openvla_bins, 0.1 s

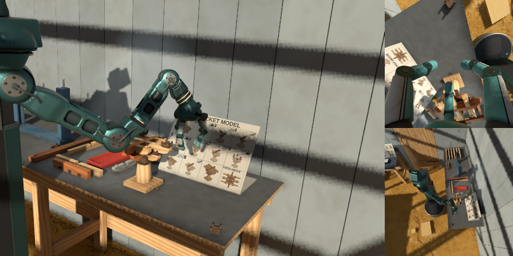R -19 55 1321, -4 96 29, -99 0 -11, 55, tips 0 -36 153, 31 18 152, -31 18 152. Base. Camera 696, 7 -96 -29

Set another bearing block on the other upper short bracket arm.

139 134 114 127 134 129 94 128 128 128 128 128 128 128 128 128 128 128 128
